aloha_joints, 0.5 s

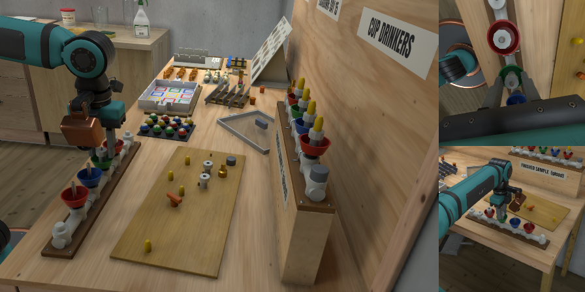R joints -5 -21 119 0 82 94, 437 33 93, 0 -1 -100, 100 2 0, 35. Camera 729 -625 496, -3 88 -48, 100 6 6
[-0.089, -0.368, 2.081, -0.005, 1.432, 1.638, 0.32]

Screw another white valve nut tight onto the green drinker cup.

[-0.086, -0.371, 2.084, -0.003, 1.425, 0.441, 0.32]
